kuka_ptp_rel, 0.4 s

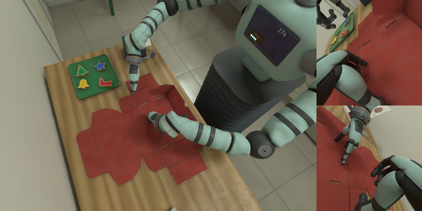R joints 44 49 -42 89 99 -52 -17, 540 -150 80, 13 20 -97, 51 83 24, 25, tips 13 13 90, 13 66 91, 5 36 62. L joints 51 21 -44 71 84 -71 -12, 520 7 10, 0 1 -100, -31 95 1, 61, tips 13 10 103, 13 -91 103, 5 -36 62. Torso joints 295. Base. Camera 680 285 759, -25 -41 -87, -89 44 5

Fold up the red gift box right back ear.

R: PTP_REL {A1 6.91, A2 -9.47, A3 -0.12, A4 -26.05, A5 10.33, A6 -9.12, A7 -18.33}
R: GRIP(24.9)
L: PTP_REL {A1 -0.05, A2 0.08, A3 -0.03, A4 0.28, A5 -0.09, A6 -0.04, A7 0.21}
L: GRIP(46.4)
